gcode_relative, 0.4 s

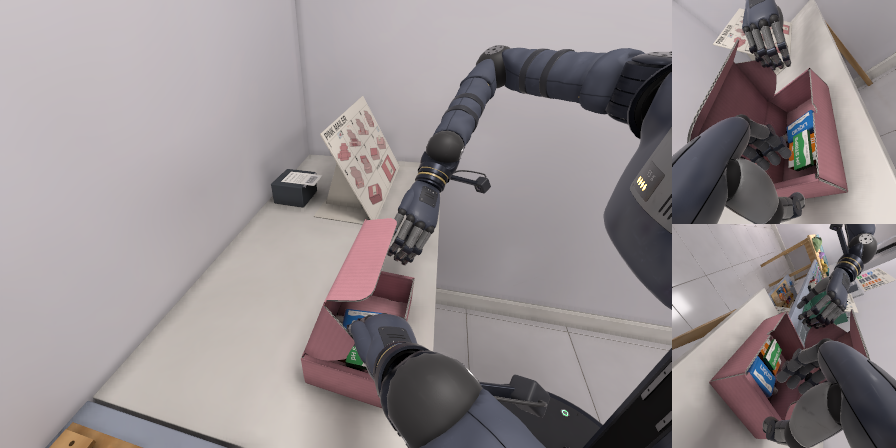R 440 -67 123, 41 17 -90, -11 98 14, 41, tips 15 19 125, 21 75 126, 4 76 125, -13 76 122, -28 78 109. L 441 195 114, 22 -12 -97, -27 95 -18, 41, tips 15 -19 124, 21 -75 125, 4 -75 125, -12 -76 122, -27 -78 110. Base. Camera 413 461 543, 25 -79 -56, -96 -28 -4

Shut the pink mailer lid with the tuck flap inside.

T1 G91 G1 X0.0 Y0.0 Z0.0 A0.0 B0.0 C0.0 S41.3
T2 G91 G1 X-1.0 Y0.5 Z-0.5 A0.0 B0.0 C0.0 S41.1
T2 M100 (little) -0.4 0.1 -1.2
